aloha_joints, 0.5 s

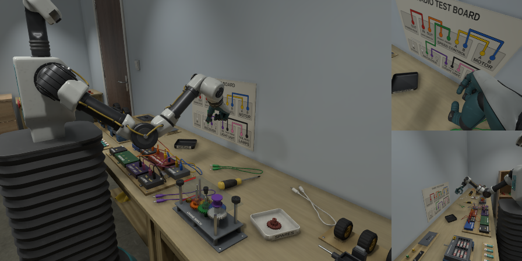R joints 46 21 86 46 -94 6, 608 -266 203, -8 40 -91, 98 20 0, 8, tips 18 31 107, 18 64 108, 7 43 74, -10 40 66, -21 39 60. Torso joints 341. Base. Camera -96 -1168 533, 53 79 -31, 82 -57 -3
[0.798, 0.363, 1.504, 0.809, -1.643, 0.099, 0.08, 0.018, 0.031, 0.107, 0.018, 0.064, 0.108, 0.007, 0.043, 0.074, -0.010, 0.040, 0.066, -0.021, 0.039, 0.060, 0.341, 0.000, 0.000, 0.000]

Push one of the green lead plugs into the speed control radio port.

[0.799, 0.359, 1.504, 0.805, -1.644, 0.099, 0.09, 0.018, 0.030, 0.107, 0.017, 0.064, 0.107, 0.007, 0.043, 0.074, -0.010, 0.040, 0.066, -0.021, 0.039, 0.060, 0.341, 0.003, -0.083, 0.000]
